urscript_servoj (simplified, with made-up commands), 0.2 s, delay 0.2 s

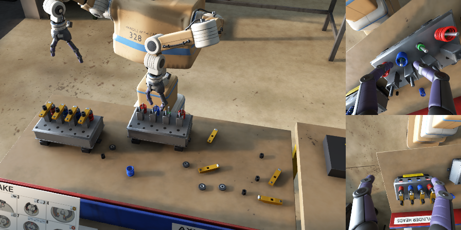R joints 143 43 -116 119 -84 37 69, 324 -307 299, 0 0 -100, 0 100 0, 126, tips 0 -74 146, 0 74 147. L joints 116 13 -113 114 -65 15 77, 336 132 152, 0 0 -100, 38 93 0, 45, tips 0 31 146, 0 -31 146. Torso joints 505. Base. Camera 1366 585 1142, -69 -25 -68, -35 94 1
right: servoj([2.4976, 0.7521, -2.0261, 2.0693, -1.4594, 0.6504, 1.2017])
right: rq_move(0)
right: set_thumb([0.000, -0.074, 0.146])
right: set_index([0.000, 0.074, 0.147])
left: servoj([2.0177, 0.2321, -1.9637, 1.9837, -1.1422, 0.2606, 1.3422])
left: rq_move(163)
left: set_thumb([0.000, 0.031, 0.146])
left: set_index([0.000, -0.031, 0.146])
set_torso([0.505])
set_base([0.000, 0.000, 0.0000])

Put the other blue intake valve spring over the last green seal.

right: servoj([2.4966, 0.7509, -2.0267, 2.0672, -1.4591, 0.6500, 1.2005])
left: servoj([2.1451, 0.3575, -1.9735, 1.8802, -1.2251, 0.4287, 1.1081])
left: set_index([0.000, -0.030, 0.146])
set_base([0.000, 0.000, 0.0005])
